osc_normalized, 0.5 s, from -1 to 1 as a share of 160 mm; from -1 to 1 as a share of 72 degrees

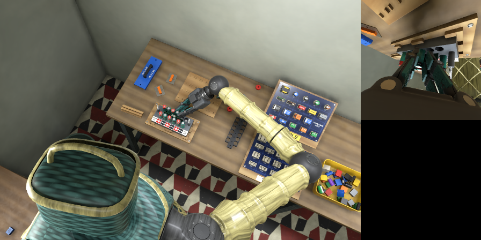R 600 3 878, -44 55 -71, -77 -64 -1, 17. Base. Camera 64 -168 2269, 33 11 -94, 34 -94 1

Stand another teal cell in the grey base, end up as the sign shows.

[-0.003, 0.003, -0.003, -0.002, -0.003, 0.000, 0.43, 0.000, 0.000, 0.000]
